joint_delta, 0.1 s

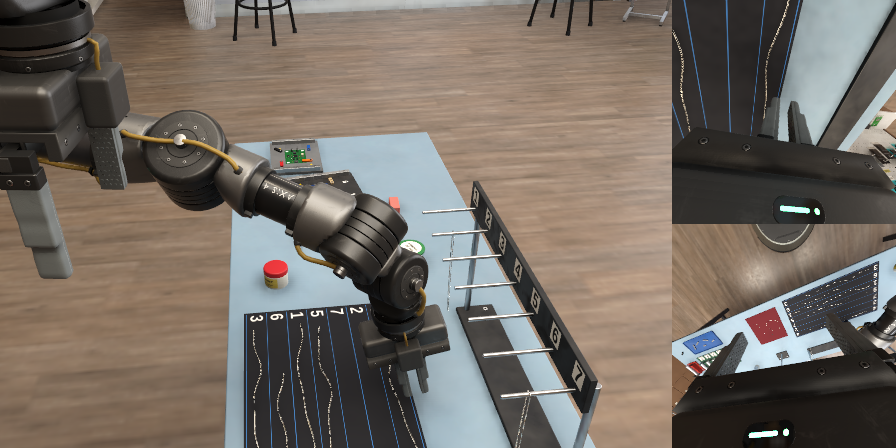R joints 153 6 -118 89 -76 62 164, 447 -95 1338, 0 0 -100, 0 100 0, 110. L joints 89 -4 -126 28 -62 21 51, 732 153 900, 20 4 -98, 97 16 21, 13. Torso joints 765. Camera 658 -504 1602, -4 83 -55, 100 5 -1

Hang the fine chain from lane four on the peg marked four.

R500499499499500500499500 L487497497491509498500500
